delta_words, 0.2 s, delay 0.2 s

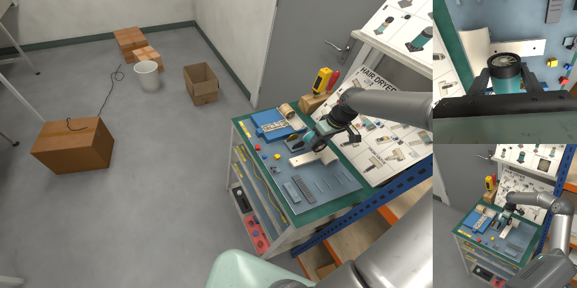R 399 609 496, -4 99 11, -94 0 -35, 58. Camera 1546, 0 78 62, 100 0 0

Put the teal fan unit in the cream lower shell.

R left 14 up 9 away 101 tipaway 0 close 4
